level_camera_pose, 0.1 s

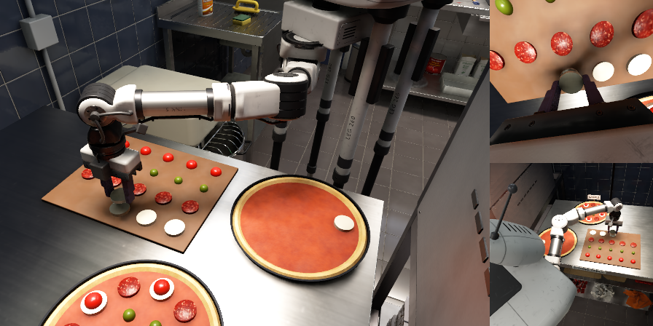R -254 555 564, -1 100 -1, 94 0 -35, 43. Base. Camera 614, 3 63 78, 100 -4 0
R436639391499600499594500465043 B500500500

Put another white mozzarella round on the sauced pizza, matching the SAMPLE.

R450639387500600499594500465040
